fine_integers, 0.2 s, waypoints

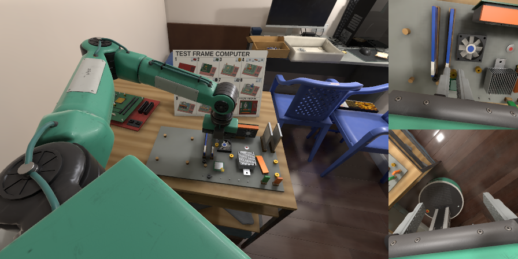R 442 -237 283, 0 0 -100, 0 -100 0, 110. L 471 237 75, 0 0 -100, 47 -88 0, 13. Base. Head 40 47. Camera 116 50 576, 52 44 -73, 64 -77 0
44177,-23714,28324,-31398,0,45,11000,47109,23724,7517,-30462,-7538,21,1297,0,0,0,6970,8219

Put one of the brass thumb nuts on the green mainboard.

44171,-23664,28338,-31413,-2,21,11000,45310,35258,9134,-28228,-13826,35,15,-8,12,0,6938,8215
